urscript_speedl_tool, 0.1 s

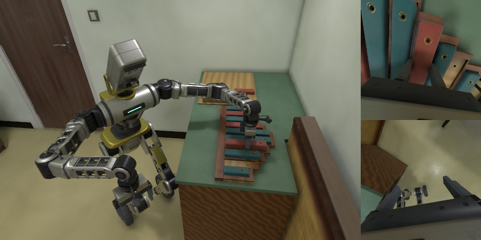R -212 753 502, 0 100 0, -80 0 -61, 110. L 279 814 875, 0 100 0, -17 0 -98, 43. Base. Camera 1652, -4 60 80, 100 7 0

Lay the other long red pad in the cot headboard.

speedl(in_tool([0.000, 0.000, 0.000, 0.00, 0.00, 0.00]), a=5) # right
rq_move(0) # right
speedl(in_tool([-0.002, 0.000, 0.040, 0.01, 0.12, 0.00]), a=5) # left
rq_move(178) # left
set_base([0.000, 0.000, 0.00])
